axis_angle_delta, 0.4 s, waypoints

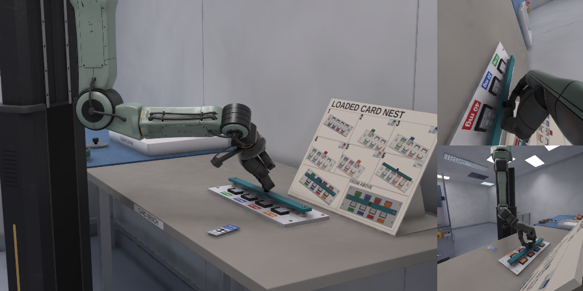R 424 245 897, 48 31 -82, -55 83 0, 8, tips 23 36 129, 24 73 131, 8 54 76, -14 52 68. Base. Camera 976 -1319 1326, -40 90 -19, 91 41 -1

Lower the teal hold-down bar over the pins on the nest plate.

position: 0.0 0.0 -1.0; rotation: -0.24 0.16 -0.96 0.3; gripper: 0.0; thumb: 0.0 0.6 -0.3; index: 0.1 -0.8 -0.4; middle: 0.0 0.0 0.0; ring: 0.0 -0.1 0.0
base: 0.0 0.0 0.0
